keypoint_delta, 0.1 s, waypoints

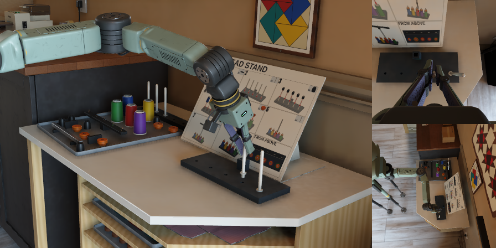R 160 423 1179, 38 87 32, 62 2 -78, 6. Base. Camera 538, 1 30 95, 100 -2 0

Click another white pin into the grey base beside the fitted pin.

R499509501504500496497500505 B501499500
